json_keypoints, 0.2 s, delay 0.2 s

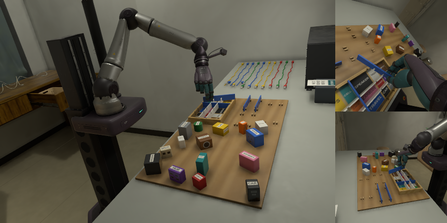R 468 193 887, 0 0 -100, 40 -91 0, 0, tips 15 40 124, 23 54 125, 6 53 126, -10 41 57, -21 39 56. Base. Camera 861 -785 1300, -49 77 -40, 87 47 -17
{"arm": {"points": [468.0, 192.7, 1006.8, 464.4, 202.2, 886.8, 472.4, 183.9, 886.8], "thumb": [14.5, 39.8, 124.3], "index": [23.3, 54.1, 125.4], "middle": [5.5, 53.4, 125.6], "ring": [-9.9, 41.0, 57.3], "little": [-20.9, 39.2, 55.5]}, "base": [0.0, 0.0, 0.000]}

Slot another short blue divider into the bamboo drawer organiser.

{"arm": {"points": [427.0, 211.6, 995.2, 426.1, 221.6, 875.2, 427.0, 201.6, 875.2], "thumb": [16.8, 56.8, 117.6], "index": [21.7, 46.2, 122.4], "middle": [5.2, 43.9, 120.8], "ring": [-10.0, 41.1, 56.9], "little": [-20.4, 39.4, 55.4]}, "base": [0.0, 0.1, 0.000]}
